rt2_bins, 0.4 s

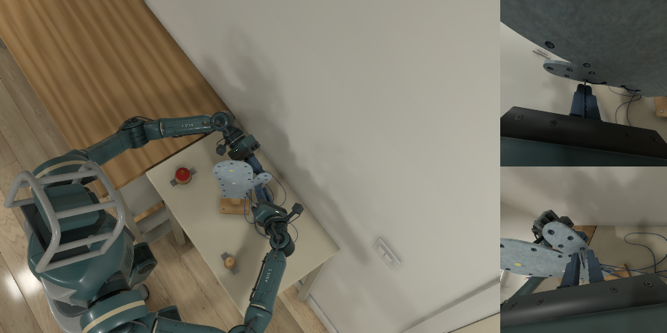R 570 -19 209, 18 93 -31, 62 -35 -70, 15. L 594 28 209, 19 -94 -30, -36 21 -91, 1. Base. Camera 205 -553 1754, 22 36 -91, 89 -45 3

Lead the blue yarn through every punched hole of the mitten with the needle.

0 128 128 128 128 128 128 255 128 128 128 128 128 128 255 128 128 128
